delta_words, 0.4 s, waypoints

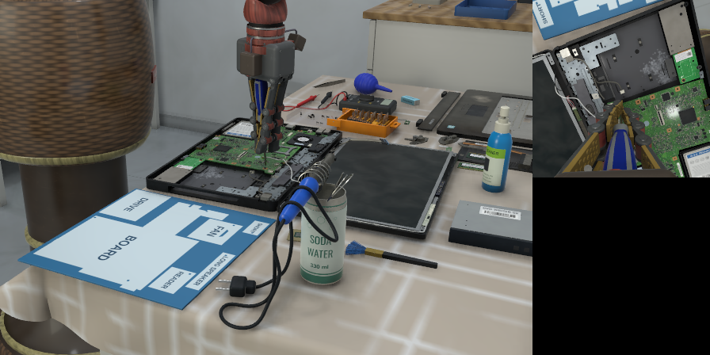R -1 392 1096, -1 100 0, -76 -1 65, 10. Base. Camera 457, 0 39 92, 100 -1 0

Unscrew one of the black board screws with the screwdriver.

R left 2 away 3 tipnear 1 cw 48 close 9 B500500500
